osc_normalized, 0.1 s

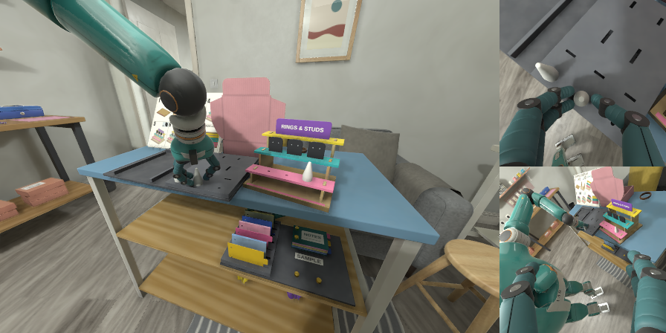R 382 -94 411, -8 83 -55, 88 -20 -43, 126, tips 0 -75 146, 12 74 147, -12 74 147. L 352 453 44, 21 42 -88, 88 -47 -1, 24, tips 0 21 145, 12 -20 146, -12 -20 147. Base. Head 46 23. Camera 172 66 250, 64 66 -40, 72 -70 0

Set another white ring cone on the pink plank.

[0.000, 0.000, 0.000, 0.000, 0.000, 0.000, -1.00, 0.000, 0.000, 0.000, 0.000, 0.000, 0.000, 0.000, 0.000, 0.000, 0.000, 0.000, 0.000, 0.000, 0.000, 0.000, 0.75, 0.000, -0.017, 0.000, 0.000, 0.015, 0.000, 0.000, 0.016, 0.000, 0.000, 0.000, 0.000, 0.000, 0.000]
